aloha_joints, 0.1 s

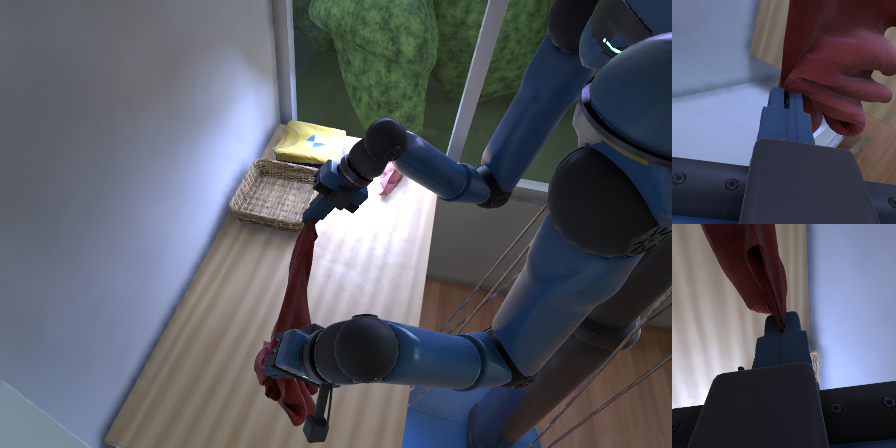R joints -35 4 127 -5 -94 -71, 465 34 370, 54 28 -80, 80 15 59, 4. L joints 36 -8 141 24 -102 -107, 413 344 369, 60 -7 -80, -80 -14 -59, 3. Torso joints 842. Base. Camera 256 601 1036, 18 -64 -75, -95 -30 3
[0.620, -0.143, 2.452, 0.425, -1.777, -1.867, 0.03, -0.615, 0.068, 2.223, -0.084, -1.648, -1.232, 0.04, 0.842, 0.000, 0.000, 0.000]

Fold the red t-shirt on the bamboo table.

[0.626, -0.142, 2.450, 0.428, -1.776, -1.869, 0.02, -0.619, 0.069, 2.222, -0.088, -1.647, -1.231, 0.00, 0.842, 0.000, 0.000, 0.000]
